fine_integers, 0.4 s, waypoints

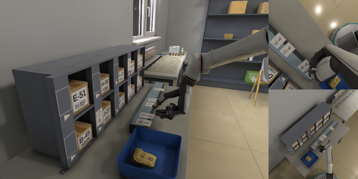R 627 -269 104, 80 36 -48, -44 -20 -88, 16, tips 22 48 177, 34 85 178, 9 85 178, -14 57 94, -30 55 85. Base. Camera 357 410 485, 48 -80 -36, -85 -52 1
62666,-26930,10434,-18089,11627,-6937,1592,2181,4802,17652,3391,8520,17823,930,8528,17803,-1419,5724,9380,-3003,5530,8480,0,0,0

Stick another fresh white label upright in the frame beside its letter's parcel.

61703,-28509,10196,-18165,11448,-6888,1632,2163,4808,17654,3390,8553,17825,932,8519,17805,-1432,5724,9392,-2958,5533,8488,8,-19,-1
